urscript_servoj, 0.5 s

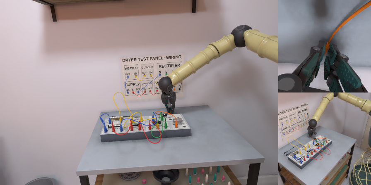R joints 113 39 47 103 -102 -79 -47, 787 -321 29, 17 -47 -86, 94 34 0, 10. Torso joints 530. Camera 176 597 499, 66 -68 -30, -73 -68 -6
servoj([1.9794, 0.6761, 0.8189, 1.7907, -1.7758, -1.3742, -0.8234])
rq_move(232)
set_torso([0.530])

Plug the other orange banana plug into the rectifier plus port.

servoj([2.0340, 0.6924, 0.8422, 1.8036, -1.7373, -1.4201, -0.8600])
rq_move(254)
